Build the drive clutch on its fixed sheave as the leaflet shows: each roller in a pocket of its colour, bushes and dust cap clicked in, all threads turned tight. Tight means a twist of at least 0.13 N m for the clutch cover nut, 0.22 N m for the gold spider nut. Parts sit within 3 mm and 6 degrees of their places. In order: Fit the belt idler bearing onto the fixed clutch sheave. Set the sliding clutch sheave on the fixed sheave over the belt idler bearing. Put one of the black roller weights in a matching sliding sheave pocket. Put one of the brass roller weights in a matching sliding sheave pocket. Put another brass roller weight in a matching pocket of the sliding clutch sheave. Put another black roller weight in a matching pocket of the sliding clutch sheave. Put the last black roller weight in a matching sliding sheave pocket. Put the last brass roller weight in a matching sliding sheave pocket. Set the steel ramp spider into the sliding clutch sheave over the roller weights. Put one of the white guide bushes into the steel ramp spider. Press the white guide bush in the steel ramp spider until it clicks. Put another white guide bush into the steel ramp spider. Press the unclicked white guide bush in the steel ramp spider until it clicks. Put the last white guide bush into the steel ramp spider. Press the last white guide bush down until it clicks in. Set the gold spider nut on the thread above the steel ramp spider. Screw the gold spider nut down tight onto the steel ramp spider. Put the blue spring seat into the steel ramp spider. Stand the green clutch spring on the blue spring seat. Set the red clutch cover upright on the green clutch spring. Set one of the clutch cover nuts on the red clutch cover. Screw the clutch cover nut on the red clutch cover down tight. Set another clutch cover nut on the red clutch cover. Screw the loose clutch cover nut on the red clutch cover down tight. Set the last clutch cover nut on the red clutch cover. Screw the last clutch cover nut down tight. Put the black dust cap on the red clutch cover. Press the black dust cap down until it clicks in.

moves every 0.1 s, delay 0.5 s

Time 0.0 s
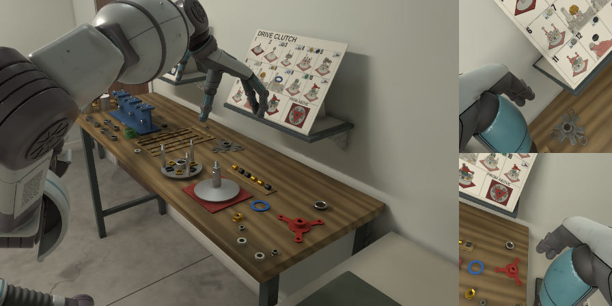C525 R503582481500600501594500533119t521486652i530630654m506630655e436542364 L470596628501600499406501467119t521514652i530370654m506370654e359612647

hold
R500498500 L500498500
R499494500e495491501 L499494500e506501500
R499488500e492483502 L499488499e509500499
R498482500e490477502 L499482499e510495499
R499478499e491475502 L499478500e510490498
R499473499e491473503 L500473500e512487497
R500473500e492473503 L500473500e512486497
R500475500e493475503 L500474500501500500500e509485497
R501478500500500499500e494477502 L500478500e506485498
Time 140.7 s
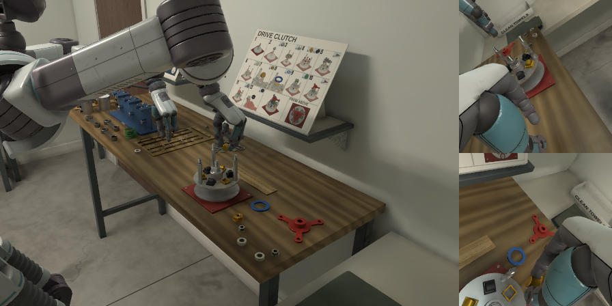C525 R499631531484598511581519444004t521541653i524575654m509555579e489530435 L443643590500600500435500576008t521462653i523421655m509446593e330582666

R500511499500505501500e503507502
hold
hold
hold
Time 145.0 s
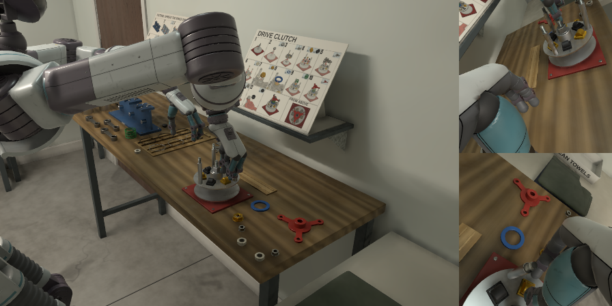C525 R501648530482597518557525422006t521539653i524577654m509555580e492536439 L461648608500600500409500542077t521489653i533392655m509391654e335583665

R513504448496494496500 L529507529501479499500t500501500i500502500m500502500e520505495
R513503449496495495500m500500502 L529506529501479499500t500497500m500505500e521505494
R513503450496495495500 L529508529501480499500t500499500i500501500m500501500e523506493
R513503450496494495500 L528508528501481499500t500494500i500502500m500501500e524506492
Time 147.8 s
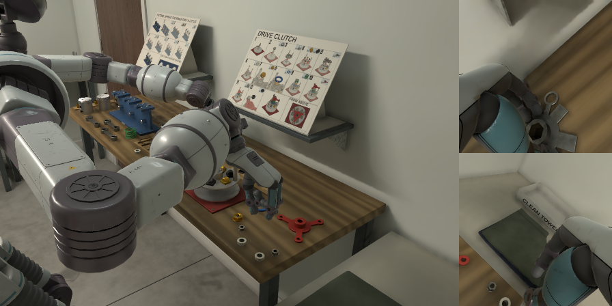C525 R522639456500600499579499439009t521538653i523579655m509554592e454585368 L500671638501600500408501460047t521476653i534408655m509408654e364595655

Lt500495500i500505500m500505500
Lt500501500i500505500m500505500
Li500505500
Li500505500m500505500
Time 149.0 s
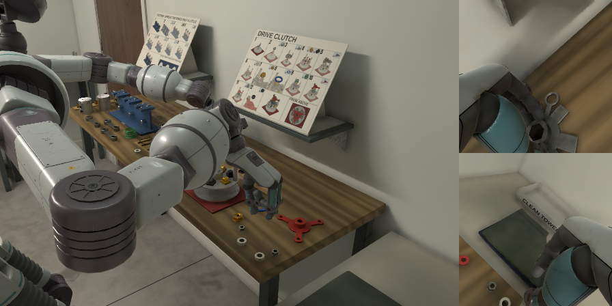C525 R522639456500600499579499439009t521538653i523579655m509554592e454585368 L500671638501600500408501460032t521471653i533419654m508418654e364595655

hold
hold
L499488499
L496476498
L484468490500501500500t502475493i498513496m499512495e487483508
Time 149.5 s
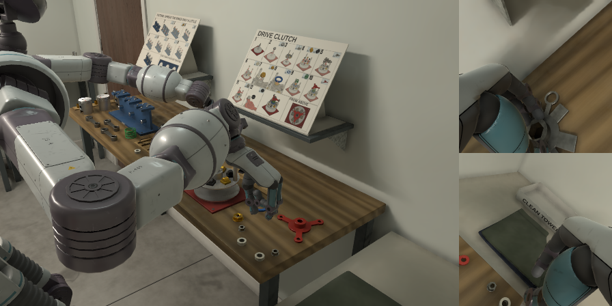C525 R522639456500600499579499439009t521538653i523579655m509554592e454585368 L500671638501600500408501460031t521470653i534419654m509418654e364596655

L470468480t503471492i497514496m499513495e478483511
L459470472t503468490i497516495m499515494e472485513
L457471470t504466489i497517494m500516493e471487512
L458473467e474488510
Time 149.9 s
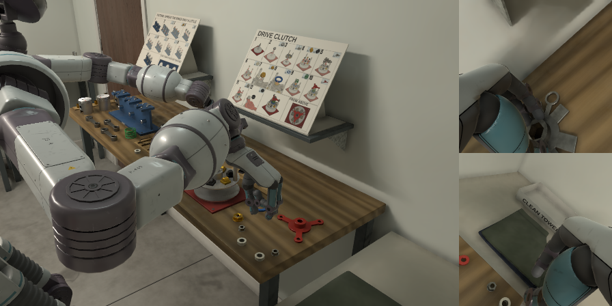C525 R523639456500600499579499439009t521538653i523579655m509554592e454585368 L500669637501600500408501460031t521470653i534419654m509418654e363594656

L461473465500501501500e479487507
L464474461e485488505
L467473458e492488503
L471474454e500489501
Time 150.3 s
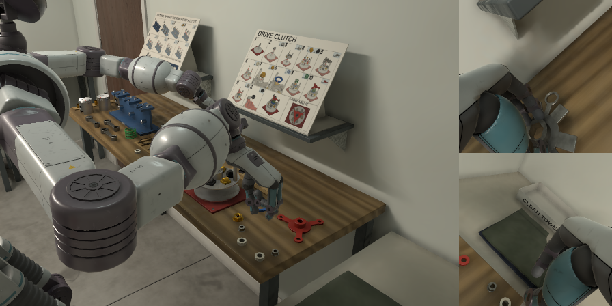C525 R522639456500600499579499439009t521538653i523579655m509554592e454585368 L487656629502600500408502461030t521469653i534419654m508418654e352588661

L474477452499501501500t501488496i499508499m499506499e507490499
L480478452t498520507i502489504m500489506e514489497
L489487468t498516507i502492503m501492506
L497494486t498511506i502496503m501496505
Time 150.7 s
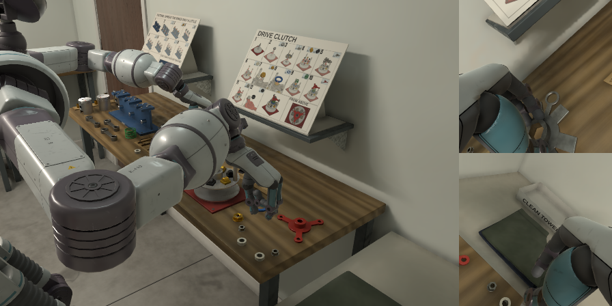C525 R522639456500600499579499439009t521538653i523579655m509554592e454584368 L472646615502600501408502462006t523454649i532428652m509426651e345583663

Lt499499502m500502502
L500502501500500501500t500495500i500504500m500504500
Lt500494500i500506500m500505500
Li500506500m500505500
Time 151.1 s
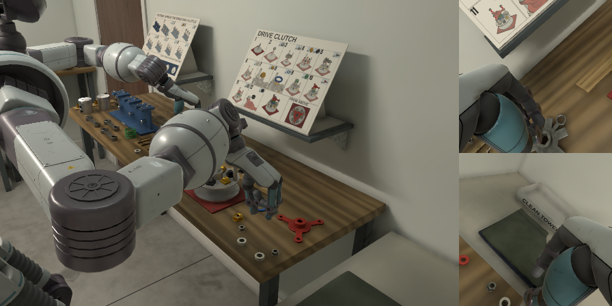C525 R522639456500600499579499439009t521538653i523579655m509554592e454585368 L462636596502600500407502462002t523451649i532428653m508429651e349580662

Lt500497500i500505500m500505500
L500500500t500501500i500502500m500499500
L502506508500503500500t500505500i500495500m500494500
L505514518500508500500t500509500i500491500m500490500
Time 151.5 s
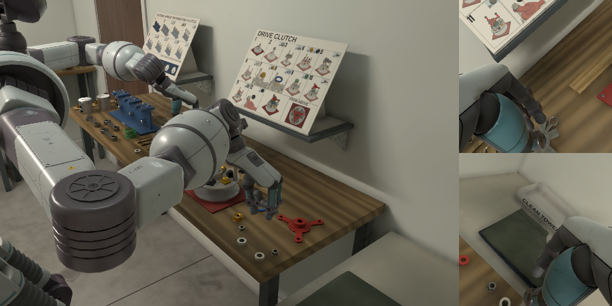C525 R522639456500600499579499439009t521538653i523579655m509554592e454585368 L462636595501600500407501462007t521455653i534427655m509429654e349579662

L508524530500513500500t500511500i500488500m500488500
L510530539500516500500t500512500i500488500m500488500
L511534544499518500500t500512500i500488500m500489500e475509505
L512534544499519499500t500512500i500489500m500489500e480507503
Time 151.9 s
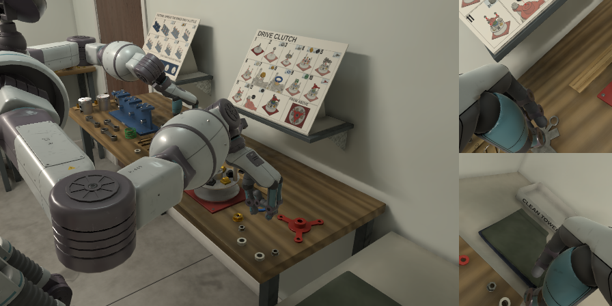C525 R522639456500600499579499439009t521538653i523579655m509554592e454585368 L462637595501600501407501464002t521454653i534431655m509431654e349580662

L510528537499516499500t500509500i500491500m500491500
L508521528500512499500
L504514517500507499500
hold
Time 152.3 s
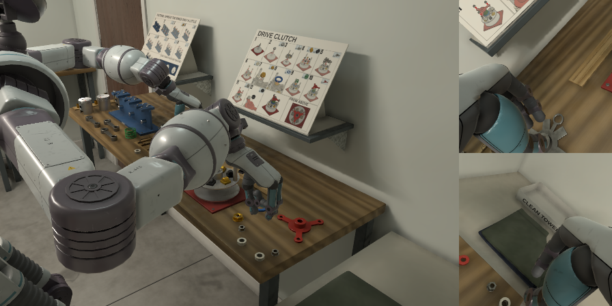C525 R522639456500600499579499439009t521538653i523579655m509554592e454585368 L465646607500600501402500481026t521465653i534419655m509418654e340584664

hold
L500499500500500500500
hold
hold
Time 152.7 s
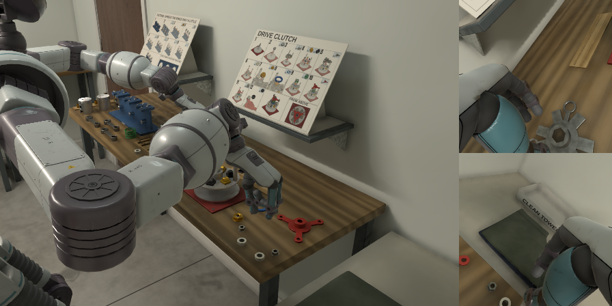C525 R522639456500600499579499439009t521538653i523579655m509554592e454584368 L469657622501600500400501502047t521476653i534408655m509408654e337586664

L501508492
L502516485
L502525481
L502527484e510513497
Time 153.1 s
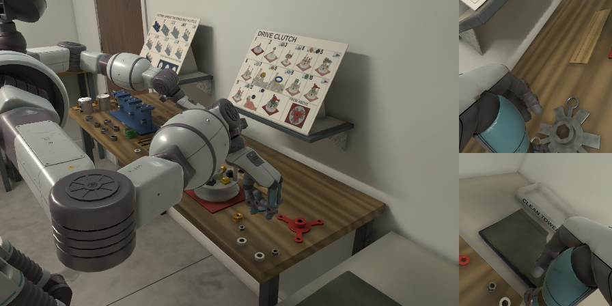C525 R522639456500600499579499439009t521538653i523579655m509554592e454584368 L469657622501600500400501503047t521476653i534408655m509408654e336586665

L501525490
L500519497
L500509500
hold
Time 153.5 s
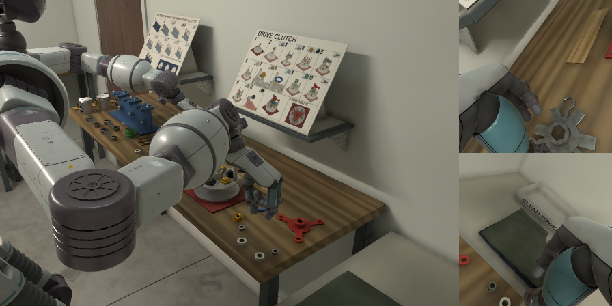C525 R522639456500600499579499439009t521538653i523579655m509554592e454584368 L470662618501600500400501502047t521476653i534408655m509408654e339590664

hold
hold
Lt500497500i500503500m500502500
Lt500494500i500506500m500505500
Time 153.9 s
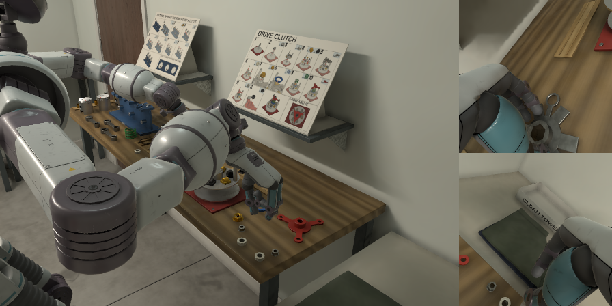C525 R522639456500600499579499439009t521538653i523579655m509554592e454585368 L470671615501600500400501502047t521476653i534408655m509408654e341593663

Lt500494500
Lt500499500i500506500m500505500
Lt500501500i500506500m500505500
Li500506500m500505500
Li500506500m500505500
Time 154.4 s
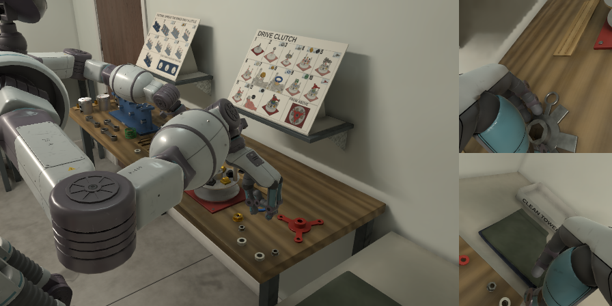C525 R522639456500600499579499439009t521538653i523579655m509554592e454585368 L470671615501600500400501502045t521475653i534409655m509409654e341593663

Li500501500m500502500
Lt501487498i499506498m500505498
Lt502473494i498512496m499510496
Lt503464489i497517494m499515494
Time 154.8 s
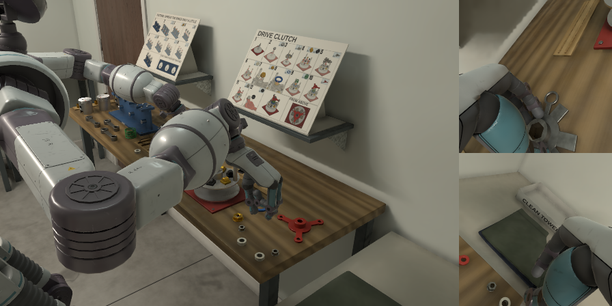C525 R522639456500600499579499439009t521538653i523579655m509554592e454585368 L470671615501600500400501502036t521473653i534418655m509416655e340593663

Lm499515494
Lt504465489i497519494m499517494
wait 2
L500489500m500516493
L501478498500499500500
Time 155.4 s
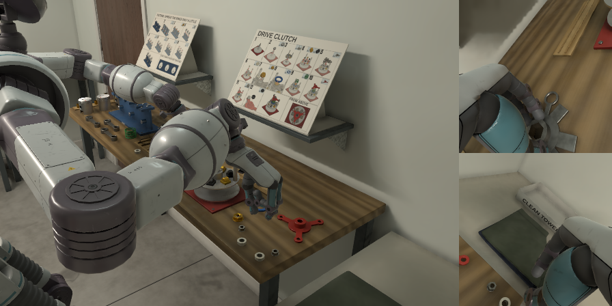C525 R522639456500600499579499439009t521538653i523579655m509554592e454585368 L470671615501600500400501502030t521470653i534420655m508419654e340593663

L504465489500498500500e507484500
L507459477500497500500e514481499
L510455469500496500500
L511456465500496500500
L512457466501495500500
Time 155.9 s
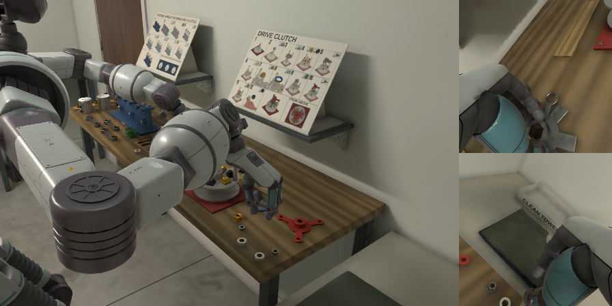C525 R522639457500600499579499439009t521538653i523579655m509554592e454585368 L471666614501600500400501501030t521470653i534420655m508419654e340592663

L512457465501495500500e531481492
L511459463500495500500e533479490
L511461460500495500500e535479488
L512467457500493500500e539483485
